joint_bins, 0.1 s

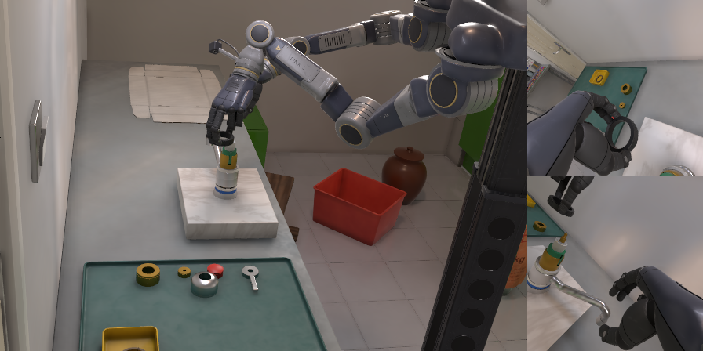R joints 69 74 -103 95 92 -23 -22, 548 -210 208, 27 21 -94, 74 58 34, 46, tips 15 16 124, 24 77 126, 6 78 126, -10 40 67, -22 40 59. L joints -48 58 30 63 -67 -108 74, 546 42 249, 0 1 -100, -35 -94 -1, 49, tips 15 -16 124, 24 -80 125, 6 -79 125, -10 -43 56, -22 -42 51. Torso joints 694. Base. Camera 375 1434 884, 4 -89 -46, -99 -11 11

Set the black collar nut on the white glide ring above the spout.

128 128 128 128 128 128 128 122 128 128 128 128 128 128 128 128 128 128 128 128 128 128 128 124 134 128 114 127 126 141 91 128 128 128 128 128 128 128 128 128 128 128 128 128 128 128 128 128 128 128
